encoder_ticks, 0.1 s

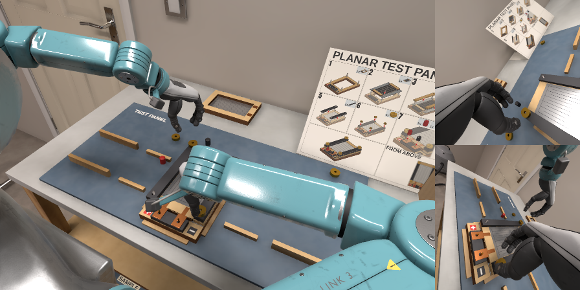R joints 103 46 -98 139 55 -64 63, 393 -82 93, -1 0 -100, 78 63 0, 32, tips 15 23 124, 24 70 126, 6 70 125. L joints 111 26 -102 96 70 -58 56, 574 46 130, 0 0 -100, -92 40 0, 33, tips 15 -23 125, 24 -70 125, 7 -71 125. Torso joints 268. Base. Camera 64 -313 614, 66 35 -67, 47 -88 0
3215,2572,932,3628,2675,1314,2764,32,15,23,124,24,70,126,6,70,125,3309,2345,889,3142,2842,1386,2681,33,15,-23,125,24,-70,125,7,-71,125,268,0,0,2048

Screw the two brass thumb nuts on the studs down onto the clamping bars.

3219,2596,926,3609,2718,1377,2652,33,15,22,124,24,69,125,6,71,126,3292,2353,894,3126,2871,1428,2580,33,15,-23,125,24,-71,125,7,-71,125,268,0,0,2048
